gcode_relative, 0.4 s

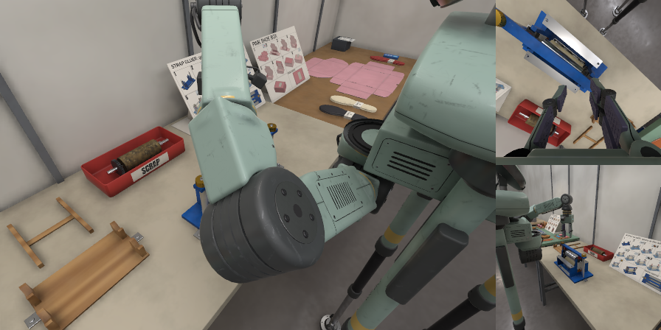R 519 94 1059, 0 -1 -100, -61 80 0, 40. Base. Camera 195 463 1385, 44 -62 -65, -81 -59 3

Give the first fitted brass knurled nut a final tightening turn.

G91 G1 X0.8 Y69.7 Z-37.3 A0.1 B-0.1 C32.6 S39.7
